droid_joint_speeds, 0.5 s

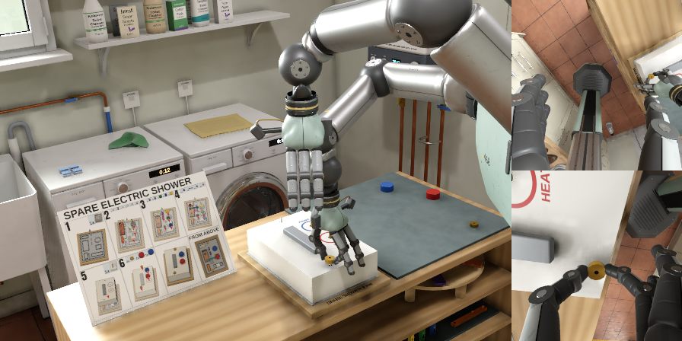R joints 85 59 -105 116 -73 -9 7, 423 -289 125, -2 3 -100, -76 65 4, 19, tips 0 -19 144, 23 78 145, 0 17 146, -23 79 145. L joints 138 3 -116 94 -63 46 -89, 483 -29 440, 0 0 -100, 0 -100 0, 126, tips 0 76 145, 23 -74 147, 0 -74 147, -23 -74 147. Torso joints 910. Base. Camera 494 999 903, 7 -92 -38, -100 -5 -6

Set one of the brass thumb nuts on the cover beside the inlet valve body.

[-0.03, -0.01, -0.01, 0.01, 0.02, -0.06, 0.03, 0.97, 0.000, 0.000, 0.000, 0.000, 0.000, 0.000, 0.000, 0.000, 0.000, 0.000, 0.000, 0.000, 0.00, 0.00, 0.00, 0.00, 0.00, 0.00, 0.00, 0.00, 0.000, 0.000, 0.000, 0.000, 0.000, 0.000, 0.000, 0.000, 0.000, 0.000, 0.000, 0.000, 0.000, 0.000, 0.000, 0.000]
